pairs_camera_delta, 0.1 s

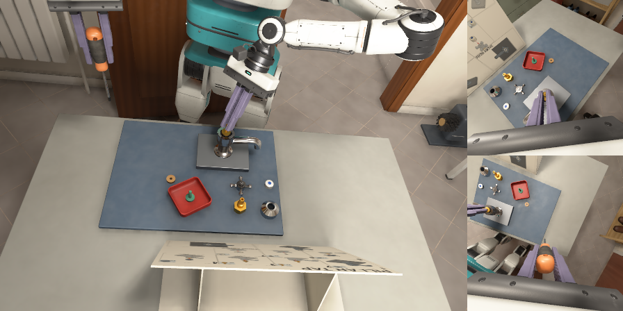R -293 -217 747, -12 60 79, -97 11 -23, 32. L -15 -82 901, -41 79 46, -76 -57 31, 7. Base. Camera 811, 12 -59 -79

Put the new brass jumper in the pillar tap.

R: position x=+0 y=+0 z=+0 grip=-32 | L: position x=-1 y=+5 z=+7 rotation rx=-0.1 ry=-0.1 rz=+0.1 grip=-7
